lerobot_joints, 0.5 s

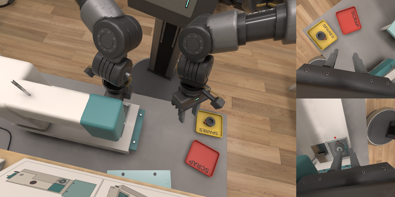R joints 112 -6 -115 79 -67 26 -108, 541 12 114, 0 0 -100, -97 -23 0, 22. L joints 123 19 -126 125 -72 4 -119, 478 248 123, 20 28 -94, 81 -59 0, 45. Torso joints 629. Camera 731 165 657, -42 -12 -90, -43 90 8
{"right_j1.pos": 111.6, "right_j2.pos": -5.9, "right_j3.pos": -115.0, "right_j4.pos": 79.0, "right_j5.pos": -67.1, "right_j6.pos": 26.1, "right_j7.pos": -107.6, "right_grip.pos": 20, "left_j1.pos": 123.0, "left_j2.pos": 19.4, "left_j3.pos": -126.2, "left_j4.pos": 124.7, "left_j5.pos": -71.6, "left_j6.pos": 3.6, "left_j7.pos": -119.3, "left_grip.pos": 41, "t1.pos": 629.0}

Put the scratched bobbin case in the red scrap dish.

{"right_j1.pos": 109.5, "right_j2.pos": -6.1, "right_j3.pos": -115.8, "right_j4.pos": 79.3, "right_j5.pos": -66.0, "right_j6.pos": 24.1, "right_j7.pos": -107.5, "right_grip.pos": 21, "left_j1.pos": 123.0, "left_j2.pos": 19.5, "left_j3.pos": -126.2, "left_j4.pos": 124.7, "left_j5.pos": -71.6, "left_j6.pos": 3.6, "left_j7.pos": -119.3, "left_grip.pos": 41, "t1.pos": 629.0}
